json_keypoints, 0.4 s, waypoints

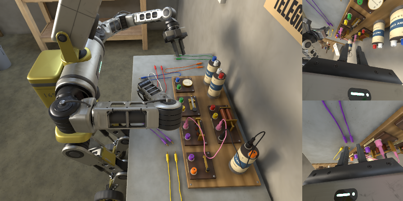R 358 -70 74, 36 -45 -82, 77 63 0, 24. L 464 246 258, 25 -70 -67, 94 33 1, 24. Base. Camera 291 -582 845, 1 66 -75, 100 -4 -2
{"right": {"points": [314.0, -16.3, 172.3, 340.5, -83.9, 74.2, 374.7, -55.9, 74.2]}, "left": {"points": [433.8, 330.1, 338.8, 484.6, 253.7, 258.4, 443.5, 239.1, 258.2]}, "base": [0.0, 0.0, 0.000]}

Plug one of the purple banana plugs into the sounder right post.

{"right": {"points": [314.0, -17.4, 166.2, 340.4, -84.9, 68.1, 374.6, -56.8, 67.9]}, "left": {"points": [433.7, 330.3, 339.2, 484.5, 253.9, 258.8, 443.4, 239.3, 258.6]}, "base": [-0.3, 0.0, 0.000]}
